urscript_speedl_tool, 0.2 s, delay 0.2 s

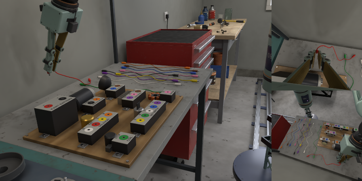R -340 232 951, -40 90 18, 41 0 91, 11. Base. Camera 397, -2 34 94, 100 5 0

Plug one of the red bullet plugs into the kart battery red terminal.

speedl(in_tool([-0.151, -0.211, -0.093, -0.02, 0.17, 0.03]), a=5)
rq_move(255)
set_base([0.000, 0.000, 0.00])
